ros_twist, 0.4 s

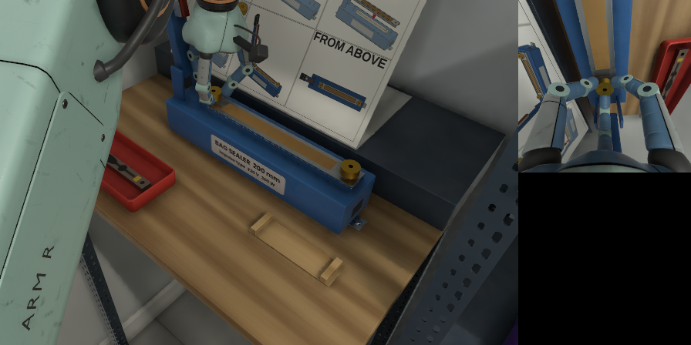R 623 85 101, 3 7 -100, -50 87 5, 22, tips 0 -19 146, 17 9 146, -16 10 146. Base. Camera 48 -141 517, 70 17 -70, 28 -96 4

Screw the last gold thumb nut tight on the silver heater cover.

twist: {linear: {x: 0.001, y: -0.001, z: 0.000}, angular: {x: 0.07, y: 0.15, z: -1.93}}
gripper: {position: 0.007}
thumb: {thumb_x: 0.000, thumb_y: 0.000, thumb_z: 0.000}
index: {index_x: 0.000, index_y: 0.000, index_z: 0.000}
middle: {middle_x: 0.000, middle_y: 0.000, middle_z: 0.000}
cmd_vel: {linear: {x: 0.000, y: 0.000}, angular: {z: 0.000}}
